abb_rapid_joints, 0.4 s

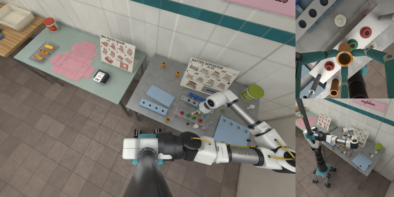R joints 59 105 -66 130 -88 80 36, 263 -399 176, -1 0 -100, -99 16 1, 30, tips 0 -22 198, 19 11 199, -18 10 198. Torso joints 445. Base. Head 0 69. Camera 33 -12 1095, 36 1 -93, 0 -100 -1
MoveAbsJ [58.7,105.1,-66.4,130.3,-88.5,79.8,36.0], vmax, fine, tool0;
g_MoveTo 30.4;
Set_thumb [0.0,-22.3,198.3];
Set_index [18.8,11.3,198.5];
Set_middle [-18.0,10.0,198.5];
Set_torso [445.2];
Set_base [0.0,0.0,0.0];
Set_head [0.0,68.6];

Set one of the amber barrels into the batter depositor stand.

MoveAbsJ [58.3,110.2,-69.1,131.1,-87.7,76.5,32.0], vmax, fine, tool0;
g_MoveTo 15.5;
Set_thumb [0.0,-12.7,195.8];
Set_index [6.8,1.3,194.5];
Set_middle [-5.2,3.1,194.5];
Set_base [-0.1,0.0,0.0];
